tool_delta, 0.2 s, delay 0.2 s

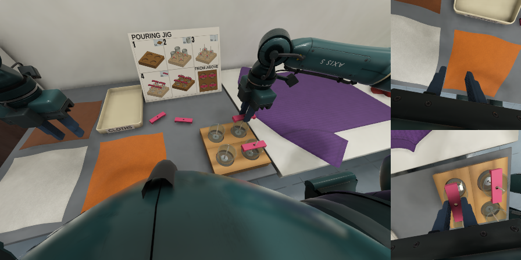R 172 321 319, -1 100 0, 23 0 -97, 22. L -345 284 213, 0 100 0, 98 0 20, 39. Base. Head -12 52. Camera 446, 0 78 62, 100 0 0

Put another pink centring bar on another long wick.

R500500506500500500494 E501500
